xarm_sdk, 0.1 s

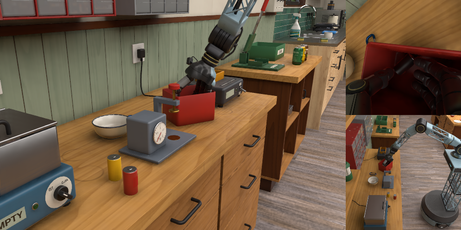R 911 -139 59, 45 20 -87, -38 -84 -39, 44, tips 0 -33 176, 30 31 178, 0 34 178, -30 31 178. Camera 357 835 402, 49 -81 -33, -85 -52 0
arm.set_servo_cartesian([910.9, -138.5, 59.4, -155.7, -17.5, -32.0])
arm.set_gripper_position(244)
arm.move_thumb(0.0, -33.4, 176.3)
arm.move_index(30.3, 31.1, 177.9)
arm.move_middle(0.0, 33.6, 178.1)
arm.move_ring(-30.3, 30.9, 178.0)

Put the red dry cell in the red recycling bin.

arm.set_servo_cartesian([911.0, -138.5, 67.6, -155.7, -17.5, -32.0])
arm.set_gripper_position(236)
arm.move_thumb(0.0, -33.8, 176.2)
arm.move_index(30.3, 31.0, 177.8)
arm.move_middle(0.0, 32.4, 178.1)
arm.move_ring(-30.3, 30.8, 178.0)
